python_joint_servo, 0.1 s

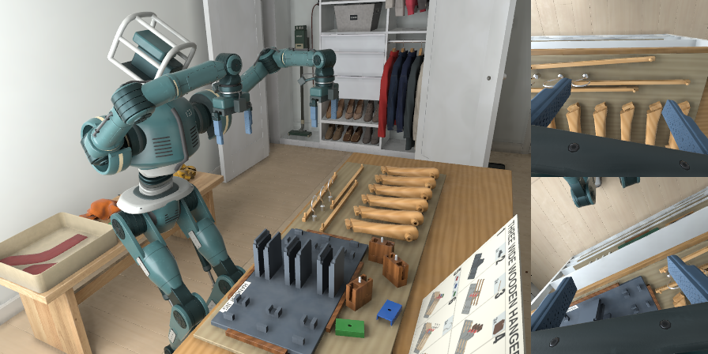R joints 122 6 -85 88 -58 98 -94, 348 52 303, 0 0 -100, 0 100 0, 110. L joints -21 124 28 90 122 -93 15, 423 420 272, 0 0 -100, 0 100 0, 110. Torso joints 345. Base. Camera 1230 -767 678, -63 67 -40, 75 66 -6
right.servo_j([2.135, 0.104, -1.485, 1.540, -1.008, 1.714, -1.640])
right.gripper.move(0.110)
left.servo_j([-0.359, 2.164, 0.485, 1.566, 2.122, -1.624, 0.260])
left.gripper.move(0.110)
torso.move(0.345)
base.move(0.000, 0.000, 0.000)

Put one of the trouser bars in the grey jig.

right.servo_j([2.136, 0.101, -1.486, 1.537, -1.008, 1.715, -1.639])
left.servo_j([-0.358, 2.162, 0.484, 1.565, 2.121, -1.625, 0.258])
base.move(0.019, 0.026, 0.028)
